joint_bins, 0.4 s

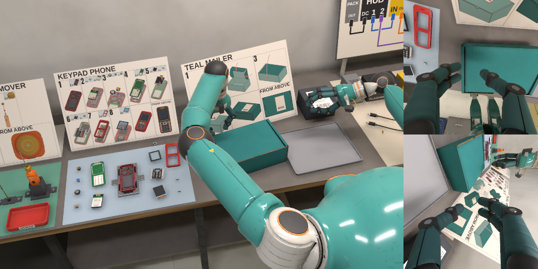R joints 39 39 4 96 87 -74 -47, 562 -196 161, 42 80 -43, 14 41 90, 25, tips 0 -21 145, 12 21 147, -12 21 147. L joints 101 39 -74 57 -88 91 -54, 617 139 149, 2 0 -100, -5 -100 0, 34, tips 0 26 146, 12 -25 147, -12 -25 146. Torso joints 462. Base. Camera -320 522 1096, 68 -23 -69, -38 -92 -6

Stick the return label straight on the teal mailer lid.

92 118 144 159 99 164 159 50 128 128 128 128 128 128 128 128 128 128 128 128 128 128 128 128 68 128 128 128 128 128 128 128 128 128 128 128 128 128
